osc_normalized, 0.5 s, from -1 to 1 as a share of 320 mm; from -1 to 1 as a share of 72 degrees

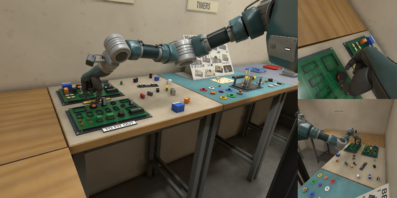R 674 -52 900, 1 0 -100, 94 -35 0, 17, tips 16 24 124, 15 69 126, 6 44 74, -10 40 66, -21 39 59. Base. Camera 398 572 1178, 9 -92 -38, -99 -12 5

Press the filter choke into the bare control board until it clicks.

[0.002, 0.000, -0.004, 0.000, 0.000, 0.000, 0.82, -0.002, 0.019, 0.000, 0.001, -0.026, 0.001, 0.000, 0.000, 0.000, 0.000, 0.000, 0.000, 0.000, 0.000, 0.000, 0.000, 0.000, 0.000]
